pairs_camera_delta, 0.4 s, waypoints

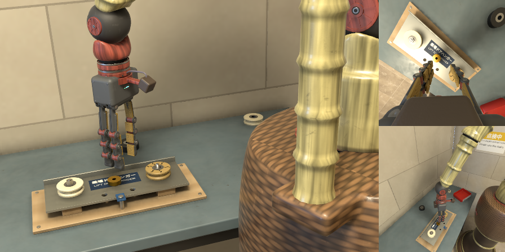R -141 56 1035, 4 91 40, 49 -37 79, 50. Camera 557, -5 -92 -39

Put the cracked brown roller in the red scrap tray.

position x=+66 y=-1 z=+22 rotation rx=+0.8 ry=+20.3 rz=+8.8 grip=+22
